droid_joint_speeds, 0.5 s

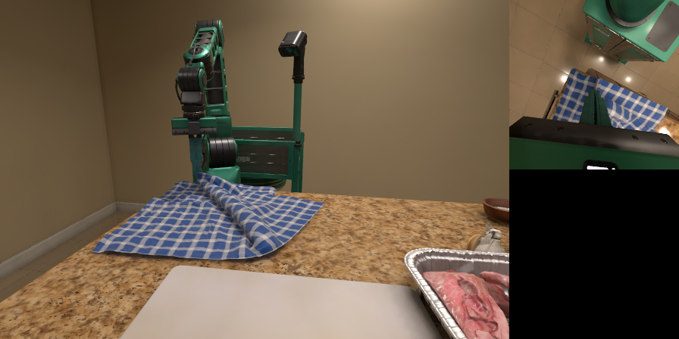R joints -28 -14 -18 135 8 58 -16, 564 -37 965, -1 0 -100, -34 94 1, 2. Camera 1426 323 1207, -95 -20 -25, -20 98 0

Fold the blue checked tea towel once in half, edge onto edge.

[0.06, 0.05, -0.08, 0.07, -0.02, -0.12, -0.11, 1.00]
